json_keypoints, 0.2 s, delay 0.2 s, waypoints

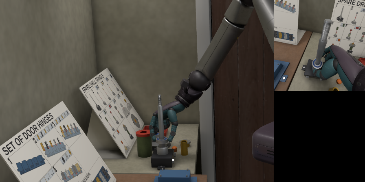R 496 182 89, -25 39 -89, 84 55 0, 25, tips 15 19 124, 16 75 125, 7 44 63, -10 43 56, -22 42 51. Base. Camera -562 1080 559, 78 -59 -21, -61 -79 -7
{"arm": {"points": [526.9, 135.0, 195.5, 477.3, 169.3, 89.3, 515.3, 194.0, 89.2], "thumb": [14.6, 19.3, 124.0], "index": [15.5, 74.9, 125.3], "middle": [6.7, 44.5, 63.0], "ring": [-10.1, 43.3, 55.8], "little": [-21.9, 42.0, 51.1]}, "base": [0.0, 0.0, 0.000]}

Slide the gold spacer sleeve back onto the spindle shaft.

{"arm": {"points": [554.8, 66.9, 191.8, 501.8, 99.9, 85.7, 547.9, 129.3, 85.9], "thumb": [15.4, 13.1, 124.1], "index": [15.6, 81.4, 125.3], "middle": [6.7, 43.8, 72.8], "ring": [-9.9, 41.0, 62.3], "little": [-20.7, 38.5, 56.7]}, "base": [0.1, -0.6, 0.000]}
